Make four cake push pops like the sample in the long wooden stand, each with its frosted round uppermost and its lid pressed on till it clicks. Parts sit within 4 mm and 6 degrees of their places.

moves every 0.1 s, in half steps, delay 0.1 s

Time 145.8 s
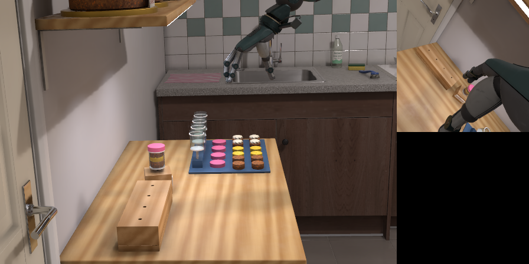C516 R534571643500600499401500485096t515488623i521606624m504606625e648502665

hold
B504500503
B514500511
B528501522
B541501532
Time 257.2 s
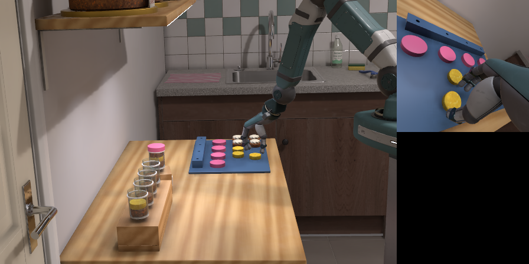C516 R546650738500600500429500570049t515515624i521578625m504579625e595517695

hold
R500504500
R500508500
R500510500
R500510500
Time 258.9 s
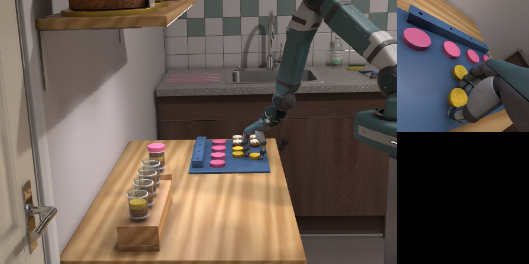C516 R546656738500600500429500570041t515518624i521575625m504575625e592521698

Rt499500500i500495500m500497500
Rt500502500i500499500m500498500
Rt500506499i500498499m500498499
hold
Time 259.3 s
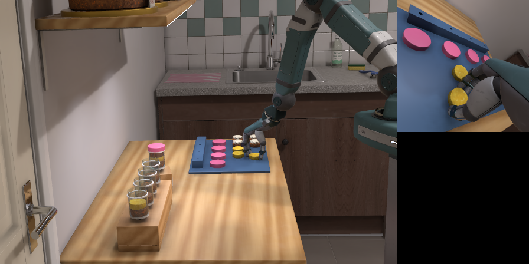C516 R546656738500600500429500570036t515520625i521571625m504570626e592521698

Rt501508498i500496499m500496499
hold
Rt500506499
hold
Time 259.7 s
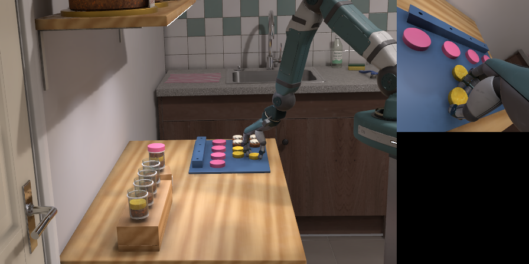C516 R546656738500600500429500570034t516522624i521571625m504570625e592521698

hold
R494474492500496500500
R486450478500494500500
R471446450500488500500
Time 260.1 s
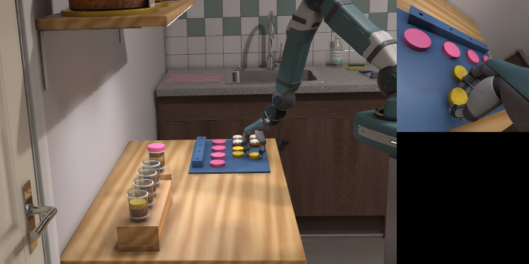C516 R545654738500600500428500570033t515522624i521570625m504570625e593520696

R455454427500480500500
R445462413500476498500
R441468407498476500500
R441472405498476500500
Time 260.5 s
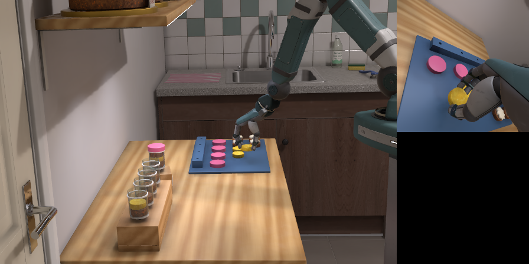C516 R537643724500600501420500559033t515522624i521570625m504570625e594512685

R441472405500474500500
R439472403500474500500
R439472403498476500500
R439472403498476500500
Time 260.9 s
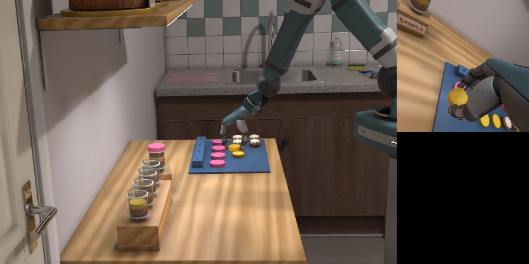C516 R525637704500600501410500543033t515522624i521570625m504570625e592509675

R441472401500476500500
R441470403500476502500
R441470403498478502500
R441472403498478500500
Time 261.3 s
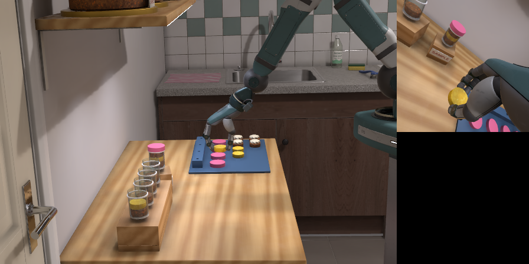C516 R512631684500600501403500526033t515522624i521570625m504570625e591507665

R441472403498478500500
R441472403500480500500
R443472403500480500500
R443472405500482502500
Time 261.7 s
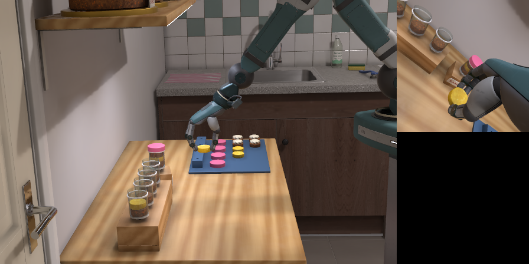C516 R499625663501600500400501510033t515522624i521570625m504570625e589508657

R443472403498482502500
R443476403500482500500
R441482403500482500500
R441488403498484502500
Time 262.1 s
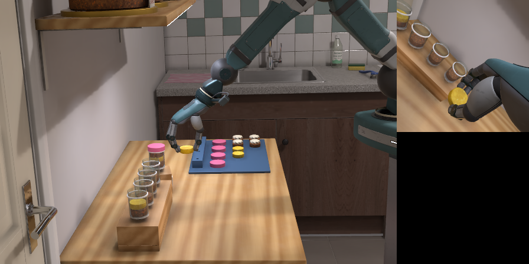C516 R487619643501600501400501495033t515522624i521570625m504570625e584511650

R443494403498486502500
R443498401500486500500
R441498403500486500500
R443500407500486502500
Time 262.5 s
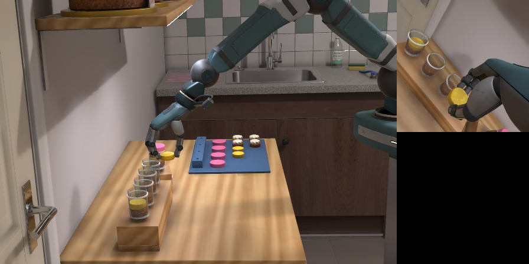C516 R474617622501600500401501484033t515522624i521570625m504570625e577519642

R449502413500488502500
R461506431498492502500
R473510452498494502500
R486506476
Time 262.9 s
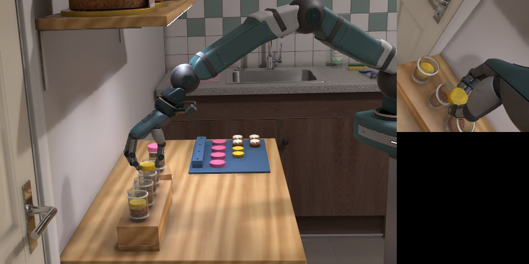C516 R463618603501600500403501475033t515522624i521570625m504570625e569531634

hold
hold
hold
R500508500
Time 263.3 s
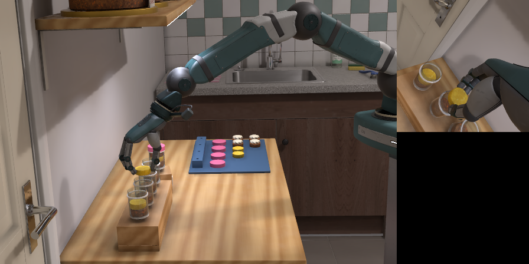C516 R462619600500600500404500474033t515522624i521570625m504570625e568533633

R500516500
R500520500
R500518500t501505499i499498500
Rt500502500i500499500m500499500
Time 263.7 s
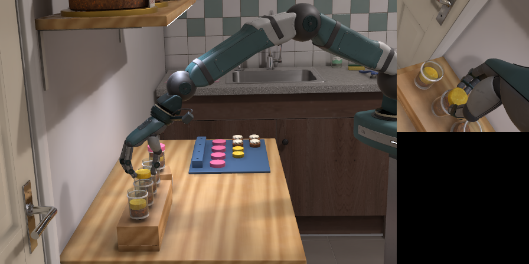C516 R462622600500600500404500474033t515522624i521570625m504570625e567534633

Rt500499500i500501500m500501500
R500500500t500497500i500503500m500503500
Rt500495500i500505500m500506500
Rt500493500i500507500m500510500
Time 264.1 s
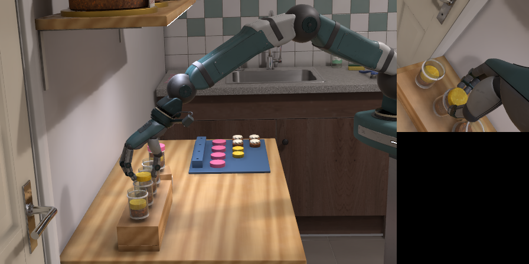C516 R462623600500600500404500474036t516520624i521572625m504571626e567535633

Rt500496500i500505500m500510499
Rm500505499
Rm501500500
hold
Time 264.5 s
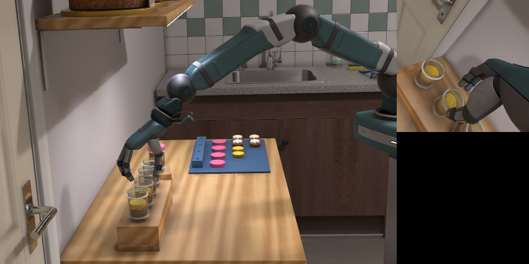C516 R462623600500600500403500474050t515515624i521578625m504581625e567535633

hold
Rm500499500
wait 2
R508482516500502500500
R519468538500504500500
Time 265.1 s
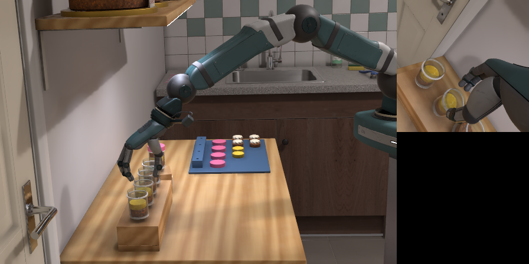C516 R462623600500600500403500474049t515515624i521578625m504579625e567535633

R533474566500508500500
R541488585500512500500
R545498595500514498500
R547500599500516498500
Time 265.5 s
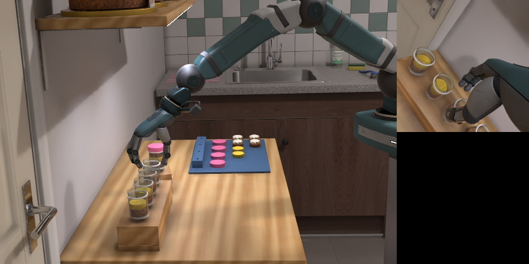C516 R468618613499600500402499480049t515515624i521578625m504579625e572525639

R549500599500516498500
R549500599500516500500
R547502599502516500500
R547506601502516498500
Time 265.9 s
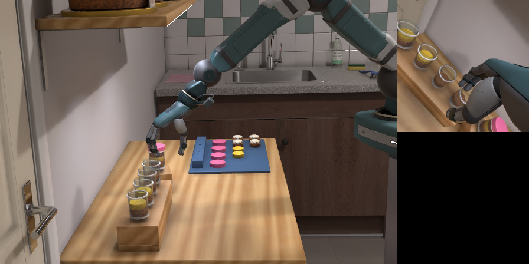C516 R478618634499600500400499492049t515515624i521578625m504579625e579516647

R547514601500518498500
R547520601500518498500
R545526599500518500500
R545528597500518500500
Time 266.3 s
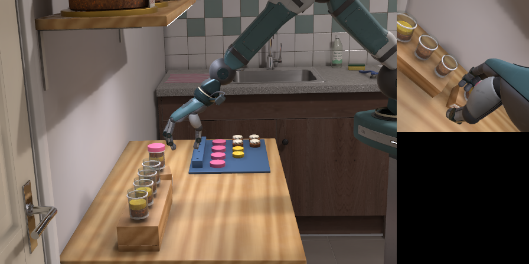C516 R489621656500600500400500505049t515515624i521578625m504579625e585511655

R545528597500520498500
R547528599500520498500
R547530599502520500500
R547530599502520500500
